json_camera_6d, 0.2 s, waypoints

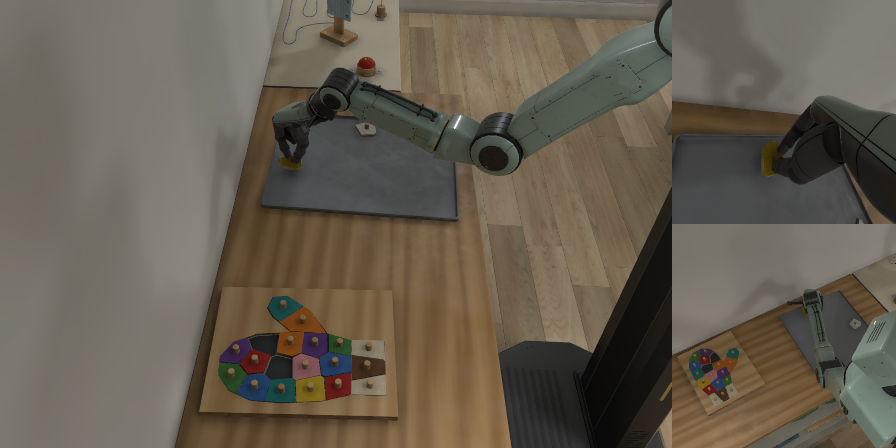R -103 -166 1592, -3 70 71, -74 -49 46, 0, tips 19 43 149, 21 70 150, 8 52 86, -13 49 76. Base. Camera 1046, 1 -72 -70
{"arm": {"position": [-0.103, -0.166, 1.592], "rotation": [-0.669, 0.514, -0.537, -0.743, -0.491, 0.455], "gripper": 0.000, "thumb": [0.019, 0.043, 0.149], "index": [0.021, 0.070, 0.150], "middle": [0.008, 0.052, 0.086], "ring": [-0.013, 0.049, 0.076]}, "base": [0.000, 0.000, 0.000]}

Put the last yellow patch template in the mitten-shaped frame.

{"arm": {"position": [-0.104, -0.149, 1.556], "rotation": [-0.669, 0.515, -0.536, -0.743, -0.490, 0.456], "gripper": 0.000, "thumb": [0.019, 0.045, 0.148], "index": [0.021, 0.068, 0.149], "middle": [0.008, 0.053, 0.086], "ring": [-0.013, 0.049, 0.077]}, "base": [0.000, 0.000, 0.000]}
